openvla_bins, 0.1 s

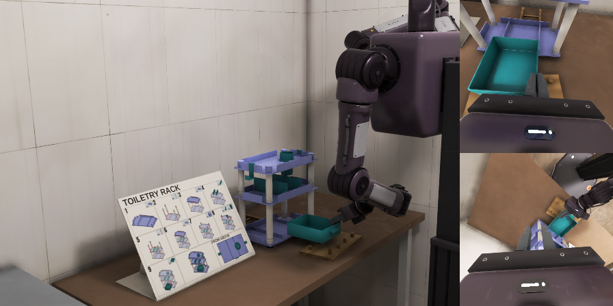R 435 -113 1899, 2 98 20, -1 20 -98, 22. L 358 235 1824, -58 47 66, 68 -16 71, 2. Base. Camera 685, -3 -98 -20

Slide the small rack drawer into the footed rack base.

128 128 128 128 128 128 50 123 127 132 129 126 128 0 128 128 128
